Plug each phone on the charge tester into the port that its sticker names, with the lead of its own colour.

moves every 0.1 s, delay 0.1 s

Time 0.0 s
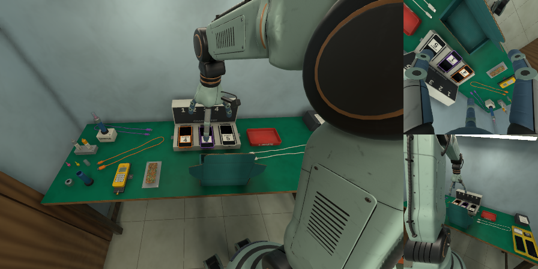C548 R506601355500600500407500462142t500418647i571541647m429541647e536513278

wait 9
R501501500500501500500t500501500i499500500m501500500
R507504501500507500500t500512500i490494500m510494500
R514507502499515500500
R519509502499522500500t500511499i491495499m509495499
R521511502499528500500t500507499i491495499m509495499
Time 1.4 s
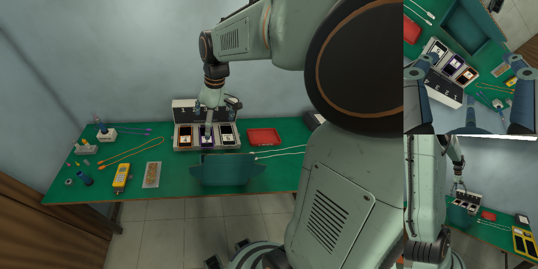C548 R511604356500600499402500482124t500430647i560535647m440535647e537514278

R520510502499530499500t500506500i490495500m510495500
R520510502498531499500t500505500i490494500m510494500
R519510502498532499500t500505500i489494500m511494500
R517509502499532499500t500507500i490494500m510494500
R516509502499532498500t500508500i490494500m510494500
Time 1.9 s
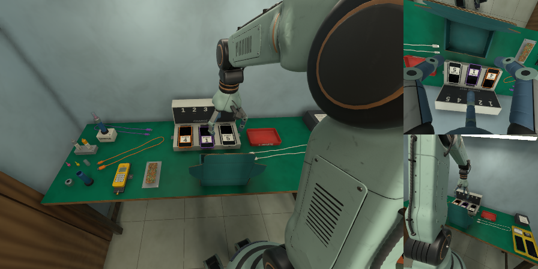C548 R522609357500600497408501540095t500440646i546527647m454527647e538514280

R516509502498532498500t500509500i490494496m510494496
R516508502498531498500t500509500i490494492m510494492
R516508502499531498500t500509500i489494488m511494488
R515509502499532498500t500510498i489494489m511494489
R514509501499532498500t500512493i491495494m509495494
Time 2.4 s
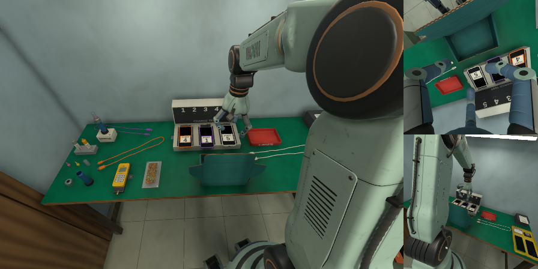C548 R531614358500600494448505585059t500454646i529517635m471517635e539515283

R513510501499531498500t500512489i497498497m503498497
R513510501498532497500t500512488i497498499m503498499
R512510501498532497500t500510493
R512511501499532497500t500506500i495497498m505497498
R512512501499532497500t500495505i499499500m501499500
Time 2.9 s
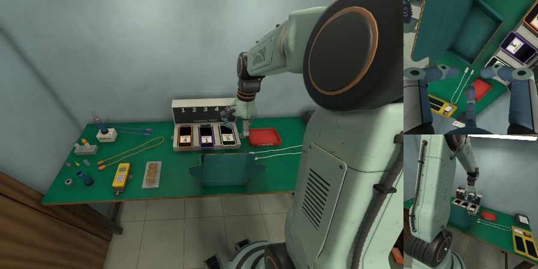C548 R537619358500600491505509599039t500471634i523513632m477513632e541517287

R512513500499532497500t500498500
R511513500499532496500t500501497
R510514500498531496500t500504496
R510515499498532496500t500503498
R510516499499532496500t500503499
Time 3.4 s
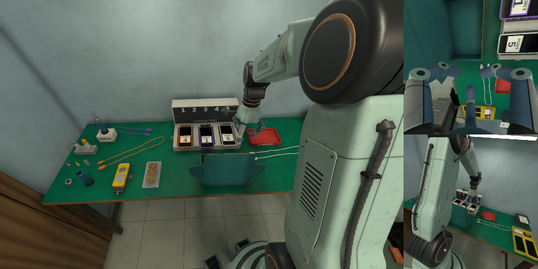C548 R544627358500599488562509578038t500471633i523513632m477513632e542519292

R509516499499531496500
R509518499499531496500t500501500
R508520498499532495500
R508522498499532495500
R507526497499531495500
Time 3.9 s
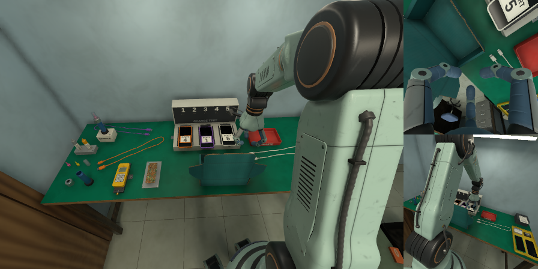C548 R548637357500599485596504529037t500473633i523513632m477513632e543522298

R507528497499528496500
R506527496500517497500
R505526496500506499500
R504523497500501500500
R504520497
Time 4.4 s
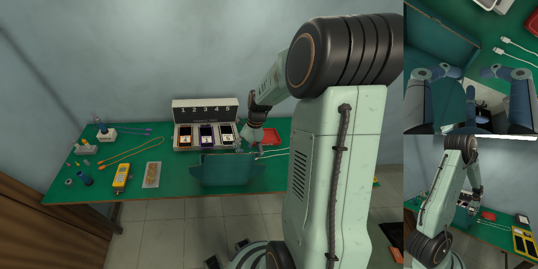C548 R551652355500599484600500502037t500473633i523513632m477513632e545527306

R503515498
R502511498
R501506499
hold
hold
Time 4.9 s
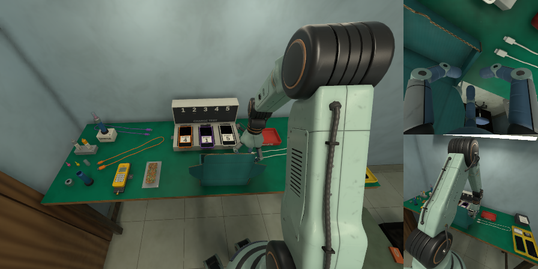C548 R552657354500599484600500502037t500473633i523513632m477513632e545529308

hold
R500510496
R500520493
R500526494
R500526495
R500522497
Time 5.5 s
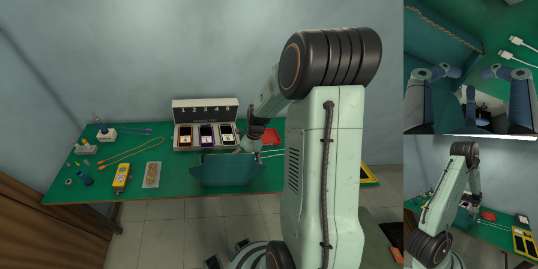C548 R552666352500599484600500502037t500473633i523513632m477513632e545534313

R500516499
R500508500
hold
R500500500
hold
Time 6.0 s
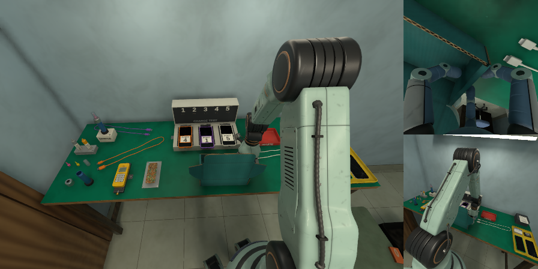C548 R552671352500599484600500502037t500473633i523513632m477513632e546536316

Rt500506500i495497500m505497500
Rt500512500i490494500m510494500
Rt500512500i490494500m510494500
Rt500510500i494497500m506497500
Rt500496500i495498500m505498500
Rt500498499i498499499m502499499
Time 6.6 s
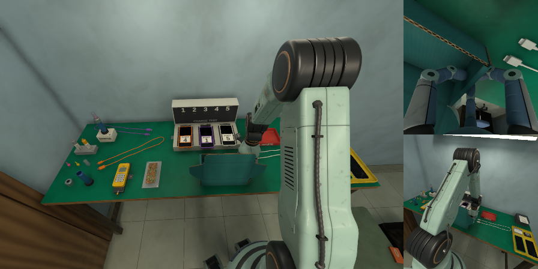C548 R552671352500599484600500502015t500485634i514508633m486508633e546536316

Rt500500497i496497496m504497496
Rt500505498i496497497m504497497
hold
Rt500503499
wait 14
R500500499
R501500497
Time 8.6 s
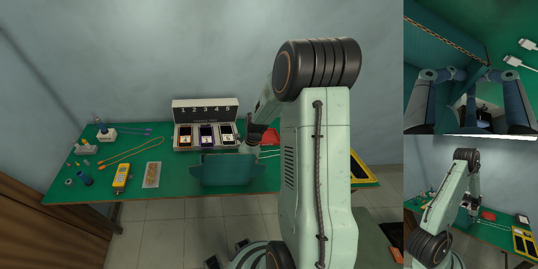C548 R552671352500599484600500502011t500484632i510507631m490507631e546536316

R503499495t500504498i498497499m502497499
R504499493
R505499491
R508499490
R509498490
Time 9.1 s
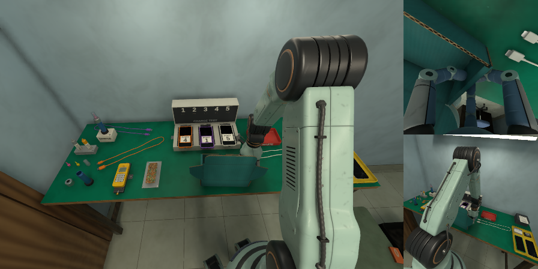C548 R554671348500599484600500502010t500484632i509507631m490506631e547535314

R510498493
R510499495
R509500497
R507500498
R504500499
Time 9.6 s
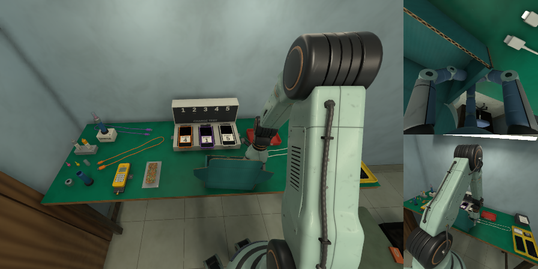C548 R559670345500599484600500502010t500484632i509507631m491506631e549534313

hold
hold
R507500500
R516500501500499500500i500496499
R525500501500498500500
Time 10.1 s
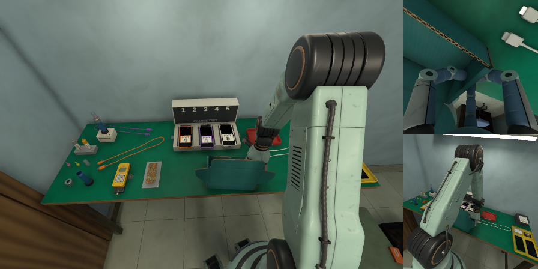C548 R562671345500599484600500502010t500484632i509507631m491506631e551534313

R530500502500497500500
R536500502500496500500
R541500502500495500500
R544500502
R544500502500498499500
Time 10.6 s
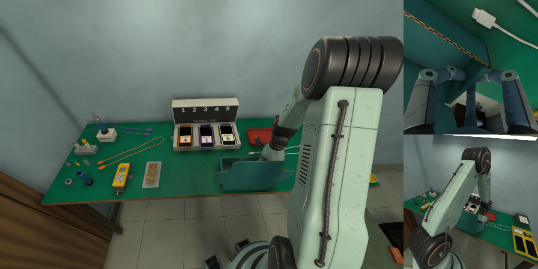C548 R581671346501599484600501509009t500484632i509506631m491506631e562536314

R544500502
R545500503
R544500503
R543500502
R543500502
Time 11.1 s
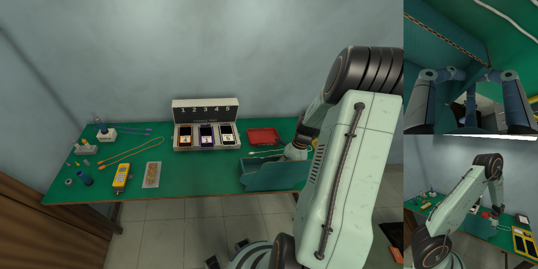C548 R605670347501599484599500510009t500484632i509506631m491506631e575541314

R545500502
R544501502
R543500503
R539500502
R535500502
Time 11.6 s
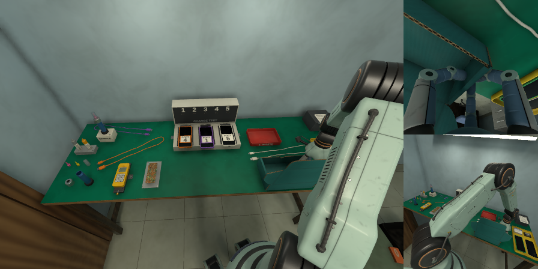C548 R629670348501599484600500510009t500484632i509506631m491506631e587548314

R531500502
R526500501
R520500501
R515500501
R508500500m500498500
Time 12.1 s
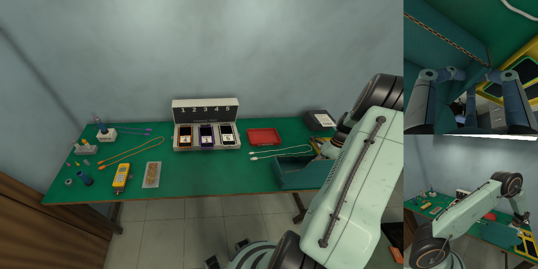C548 R644670348502599484600500510009t500484632i509506631m491506631e595553314

hold
hold
hold
R500502500t500502499i500498500m500499500
R500503500t500499500i499500500m500500499
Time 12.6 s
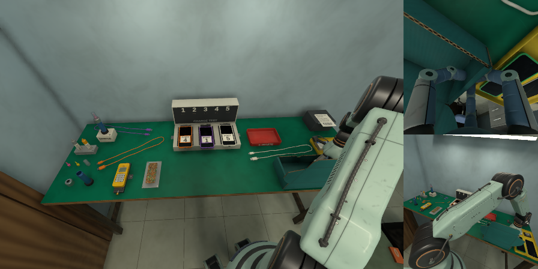C548 R645671348502599484599500510010t500484632i509506632m491506632e595553314

Rt500498500i502501500m498501500
Rt500496500i504502500m496502500
Rt500492500i510505500m490506501
R500499500i511505501m490505501
R500497500t500498500i507503501m493504501
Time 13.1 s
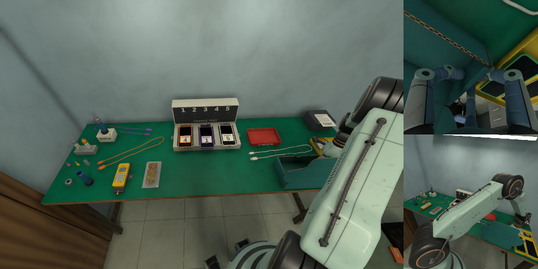C548 R645671348502599484599500510026t500476633i517510632m483510632e595554314

R500493501
R500485502
R500475504
R499465506
R498456508
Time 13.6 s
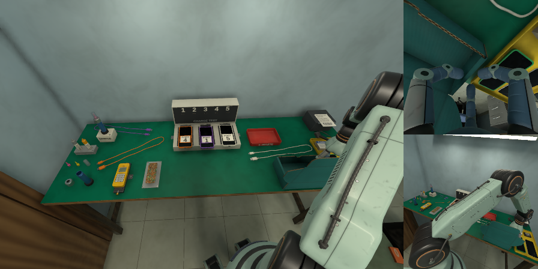C548 R645660350502599484599500510030t500477633i520511632m480512633e592548311

R494450509
R486447508
R473450507
R462458505500499501500
R452469502500496502500
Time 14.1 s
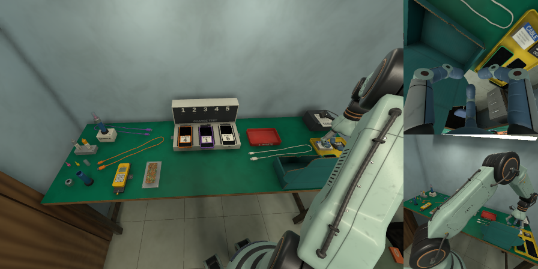C548 R634634354502599485599500511030t500477633i520511632m480512633e580535305

R446479499500491502500
R443485498500482503500
R443488498501474505500
R446490498501469505500
R451491498501468505500
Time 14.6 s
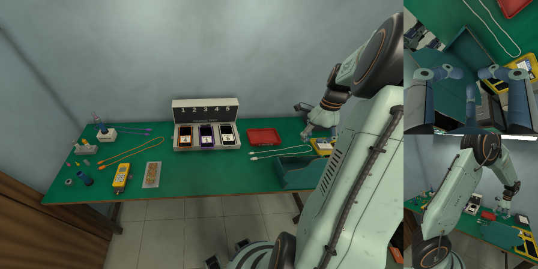C548 R604625353502599487588504547030t500477633i520511633m480512633e562522296

R454491498501468505500
R457492498501468505500
R458492498501467505500
R460493498501468505500
R461493498501468504500
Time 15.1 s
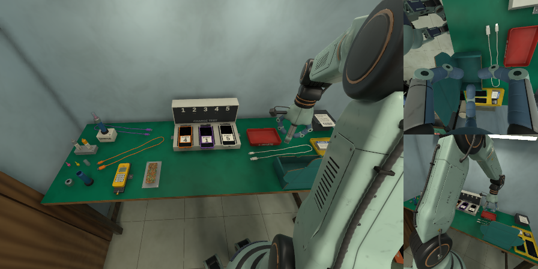C548 R580621352501600490545508589030t500477633i520511633m480512633e551517288

R462492498501468504500
R462492498501467504500
R462493499501468503500
R462493499501468503500
R462493498501467503500
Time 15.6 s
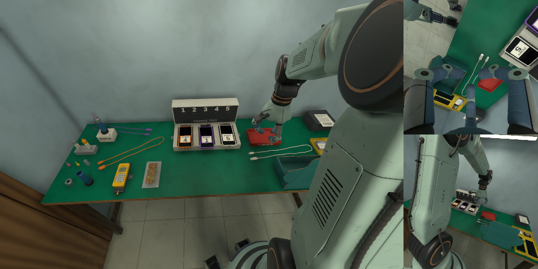C548 R559617352501600493484507598030t500477633i520511633m480512633e545514281

R462492498501468503500
R461492498501468503500
R459492498502468503500
R458492498502468502500
R456492498501468502500
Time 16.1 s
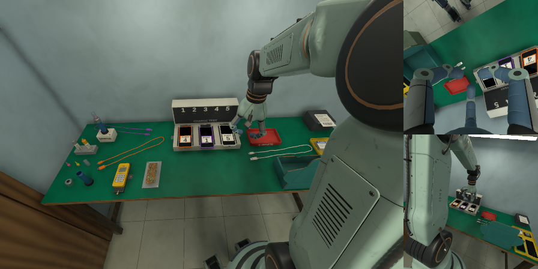C548 R537612351501600497430503571030t500477633i520511633m480512633e541512275

R455492498501469502500
R456492499501472502500
R457492498501475501500
R462493498501480501500
R468494499501484501500
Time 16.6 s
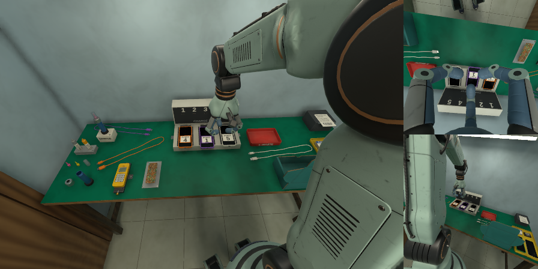C548 R514608350501600499404501528030t500477633i520511633m480512633e538512275

R475495499501489501500
R483496499500493501500
R491498499
hold
hold
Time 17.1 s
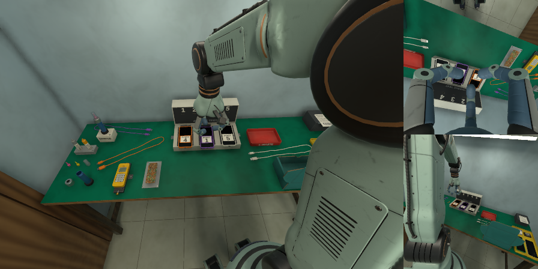C548 R505606350500600500401500516030t500477633i520511632m480512633e536513275

hold
hold
B501503499
B502506498
B503508496
B504511495
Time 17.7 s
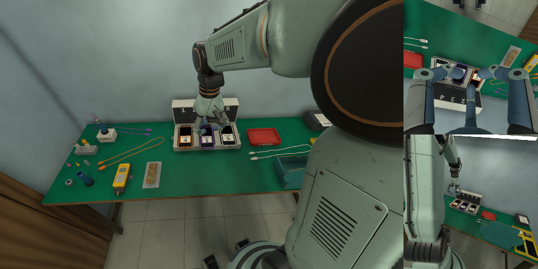C548 R505606350500600500401500517030t500477633i520511633m480512633e536513275

B504514494
B505517493
B506519492
B507521491
B508524490
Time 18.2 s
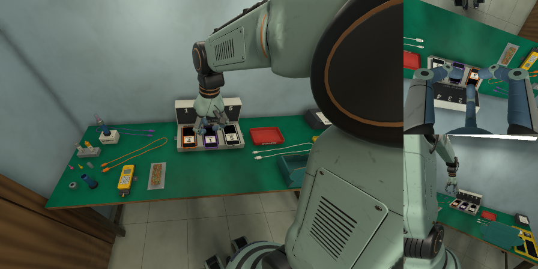C548 R505606350500600500401500517030t500477633i520511632m480512633e535513275

B509526489
B510528488
B511530487
B511532486
B511534485
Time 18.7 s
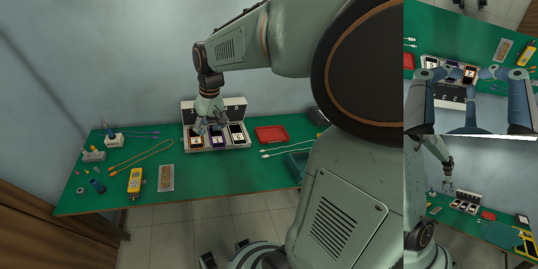C548 R505606350500600499401500517030t500477633i520511633m480512633e534513275

B512535485
B512536484
B513537484
B513538484
B513539484
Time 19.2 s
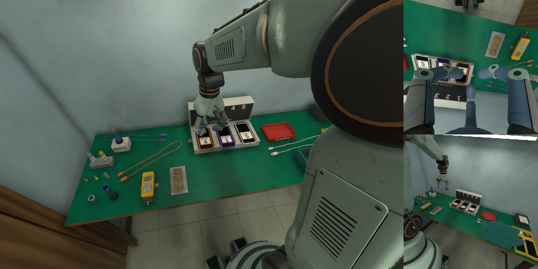C548 R505606350500600499401500517030t500477633i520511633m480512633e534513275

B513539483
B514540483
B514539483
B513539483
B513539483
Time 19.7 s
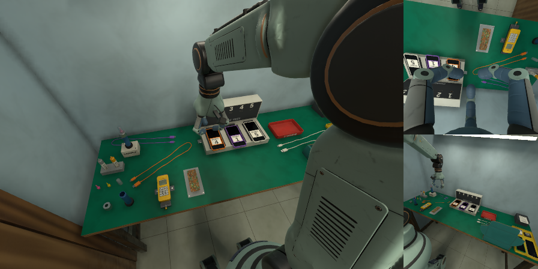C548 R505606350500600499401500517030t500477633i520511632m480512633e534513275

B513538483
B513538484
B513537484
B512535485
B512535485
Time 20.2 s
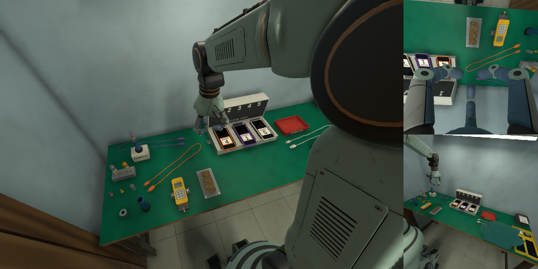C548 R505606350500600500401500517030t500477633i520511633m480512633e534513275

B511533486
B511531487
B510528488
B509527488
B508525489
